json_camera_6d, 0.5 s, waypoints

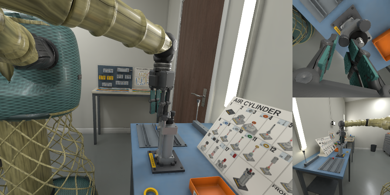R 48 46 509, -6 97 22, 67 20 -72, 26. Base. Camera 376, 6 -97 -22
{"arm": {"position": [0.048, 0.046, 0.509], "rotation": [0.741, -0.105, 0.663, 0.669, 0.202, -0.715], "gripper": 0.026}, "base": [0.000, 0.000, 0.000]}

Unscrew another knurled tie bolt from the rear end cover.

{"arm": {"position": [0.043, 0.044, 0.522], "rotation": [0.997, 0.071, -0.036, -0.051, 0.221, -0.974], "gripper": 0.026}, "base": [0.000, 0.000, 0.000]}
